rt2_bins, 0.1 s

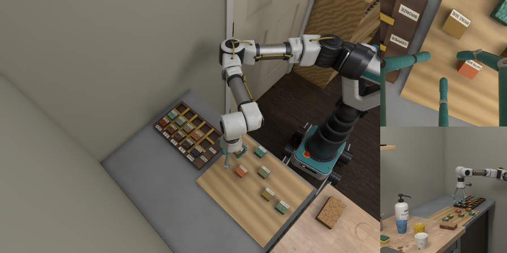R 584 -316 72, 0 0 -100, 20 98 0, 52, tips 0 -32 199, 28 16 199, -28 16 199. Base. Camera 965 -90 1145, -33 -37 -87, -61 79 -11

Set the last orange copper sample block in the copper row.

0 129 139 128 129 128 127 180 128 128 128 128 128 128 128 128 128 128 128 128
